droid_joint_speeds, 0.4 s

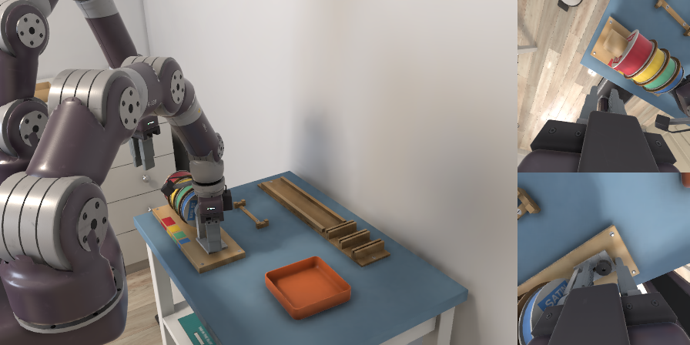R joints -46 55 30 56 0 39 68, 399 167 39, 0 0 -100, -36 -93 0, 42. L joints 33 15 23 118 1 23 -13, 318 358 178, 0 0 -100, 36 -93 0, 23. Torso joints 738. Base. Camera 30 -762 681, 42 80 -44, 87 -49 -5

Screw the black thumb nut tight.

[0.00, -0.06, 0.00, 0.03, -0.01, 0.03, -0.01, 0.55, 0.00, 0.00, 0.00, 0.00, 0.00, 0.00, 0.00, 0.75, 0.000, 0.000, 0.000, 0.000]
